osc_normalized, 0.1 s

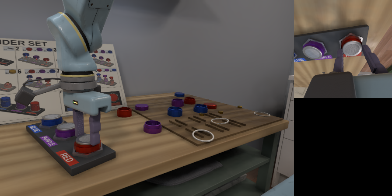R 461 349 51, 0 0 -100, -95 -31 0, 44. Base. Camera 73 430 206, 83 -51 -21, -52 -85 2

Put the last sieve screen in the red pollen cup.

[0.003, 0.002, 0.001, 0.000, 0.000, 0.000, -0.63, 0.000, 0.000, 0.000]
